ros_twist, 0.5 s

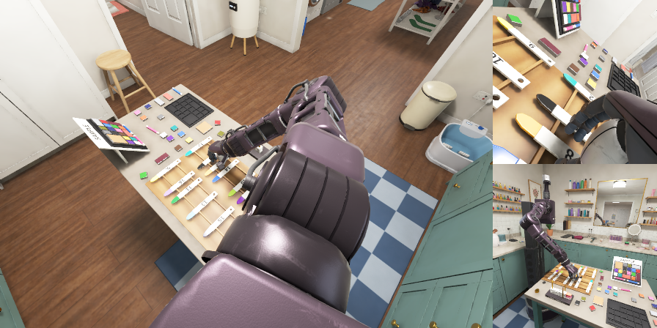R 381 -440 29, 4 4 -100, 96 -29 3, 27, tips 12 20 105, 20 59 106, 5 59 106, -8 34 55, -18 33 50. Base. Head -64 56. Camera 82 -67 706, 24 -50 -83, -90 -44 0

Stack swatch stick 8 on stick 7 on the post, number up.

twist: {linear: {x: 0.000, y: 0.002, z: -0.024}, angular: {x: 0.00, y: 0.00, z: 0.00}}
gripper: {position: 0.027}
thumb: {thumb_x: 0.000, thumb_y: 0.000, thumb_z: 0.000}
index: {index_x: 0.000, index_y: 0.000, index_z: 0.000}
middle: {middle_x: 0.000, middle_y: 0.000, middle_z: 0.000}
ring: {ring_x: 0.000, ring_y: 0.000, ring_z: 0.000}
little: {little_x: 0.000, little_y: 0.000, little_z: 0.000}
cmd_vel: {linear: {x: 0.000, y: 0.000}, angular: {z: 0.000}}
head: {pan: 0.00, tilt: 0.00}
